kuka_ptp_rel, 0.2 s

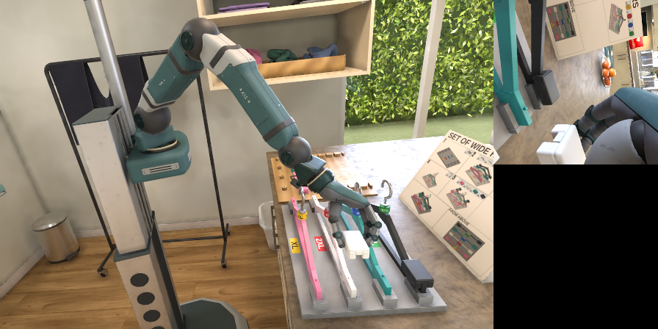R joints 50 47 97 -11 -49, 479 -516 186, -14 -54 -83, 98 -22 -2, 38, tips 16 18 125, 21 71 126, 4 71 126. Torso joints 852. Base. Camera 169 -946 603, 18 90 -39, 97 -24 -10

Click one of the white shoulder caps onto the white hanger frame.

PTP_REL {A1 0.07, A2 5.39, A3 -1.69, A4 -3.69, A5 -0.04}
GRIP(23.2)
